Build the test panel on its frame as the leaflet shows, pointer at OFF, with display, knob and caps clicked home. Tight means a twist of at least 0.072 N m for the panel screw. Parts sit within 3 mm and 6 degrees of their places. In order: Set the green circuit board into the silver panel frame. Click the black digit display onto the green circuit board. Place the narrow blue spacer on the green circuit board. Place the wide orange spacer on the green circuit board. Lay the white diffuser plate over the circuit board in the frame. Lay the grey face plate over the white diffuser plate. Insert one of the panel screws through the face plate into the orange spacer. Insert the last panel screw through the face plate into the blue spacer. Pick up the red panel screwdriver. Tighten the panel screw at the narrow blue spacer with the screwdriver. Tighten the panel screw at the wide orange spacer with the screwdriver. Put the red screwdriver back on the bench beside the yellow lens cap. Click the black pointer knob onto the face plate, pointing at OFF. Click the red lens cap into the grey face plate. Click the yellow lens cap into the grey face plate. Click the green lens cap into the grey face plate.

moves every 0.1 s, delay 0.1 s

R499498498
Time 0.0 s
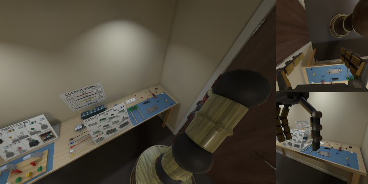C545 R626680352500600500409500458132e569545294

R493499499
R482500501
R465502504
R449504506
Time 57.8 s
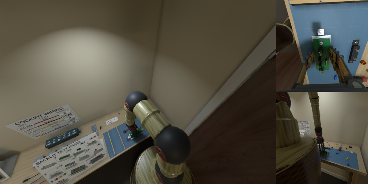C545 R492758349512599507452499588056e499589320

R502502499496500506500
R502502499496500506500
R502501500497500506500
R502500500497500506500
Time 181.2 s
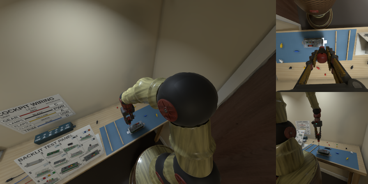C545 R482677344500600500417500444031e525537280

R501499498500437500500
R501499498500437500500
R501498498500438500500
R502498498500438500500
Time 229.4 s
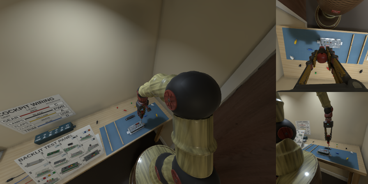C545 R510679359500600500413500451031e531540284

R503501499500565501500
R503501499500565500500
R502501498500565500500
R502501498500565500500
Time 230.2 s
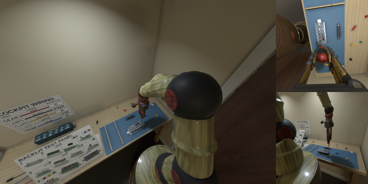C545 R511679359500600500470500595031e531540284

R501501497500565500500
R501501497500565500500
R501501497500565500500
R500501498500561500500
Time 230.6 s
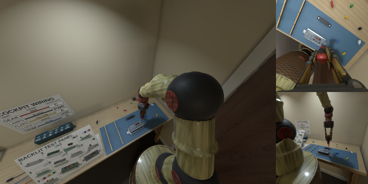C545 R511679358500600500555500583031e531539283

R500501498500540500500
R501501498500518500500
Re497497508
hold
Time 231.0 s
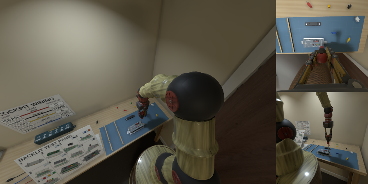C545 R511679358500600501587500549031e531539283

R501501499
R501501499499500500500
hold
hold
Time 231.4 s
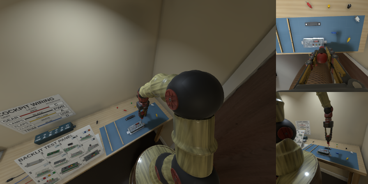C545 R511679358500600500587500549031e531539284

R501498499500493500500
R501496499500484500500
R502496500500466500500
R502497500500449500500
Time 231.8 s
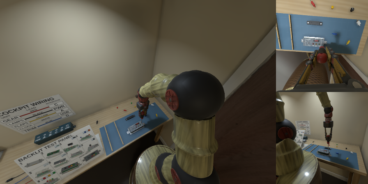C545 R511678358500600500579500561031e531539283

R502498500500440500500
R501499501500438500500
R501499501500438500500
R501498501500437500500
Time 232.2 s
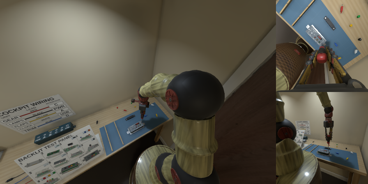C545 R511678358500600500509500600031e531539283

R500498500500437501500
R500498500500438501500
R500499500500438500500
R500498500500437500500
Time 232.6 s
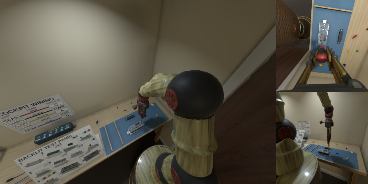C545 R511678359499600500430500572031e531539284

R500498500500437500500
R499498500500438500500
R499499499501438500500
R499499498500437500500
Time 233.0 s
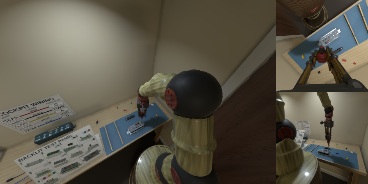C545 R510678359500600500400500493031e531539284

R500498498500437500500
R500498498500438500500
R500498498500438501500
R501499498500438501500
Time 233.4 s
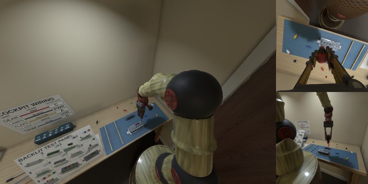C545 R510678358500600500440500420031e531539284

R501499498500437500500
R501499498501437500500
R501498498500437500500
R502498498500442500500
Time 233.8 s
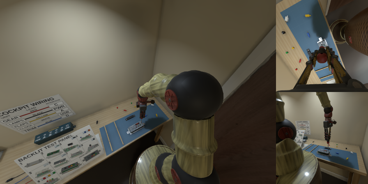C545 R509678358500600500523500403031e531539283

R502501498500462500500
R501503499500488500500
R501503499500521500500
R500502500500547500500
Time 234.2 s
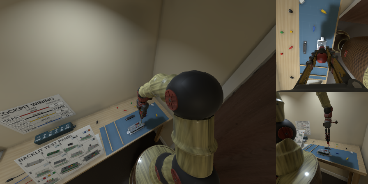C545 R510679358500600500560500420031e531539284

R501501500500562500500
R501501500500565500500
R501501500500565501500
R502501500500565500500
